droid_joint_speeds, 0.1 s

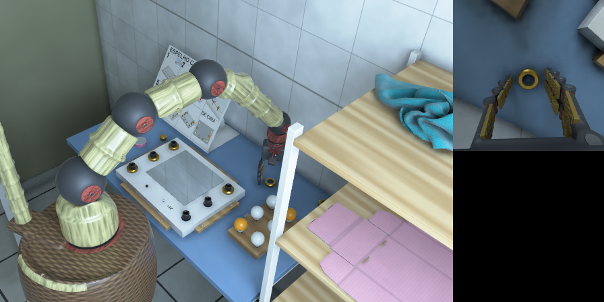R joints 30 48 24 66 0 41 -44, 643 -358 23, 1 0 -100, -23 97 0, 64. Torso joints 296. Base. Camera -645 -665 1307, 70 27 -66, 40 -92 5

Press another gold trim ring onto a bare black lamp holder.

[0.00, 0.01, 0.00, -0.01, 0.00, 0.00, 0.00, 0.52, 0.000, 0.000, 0.000, 0.00]
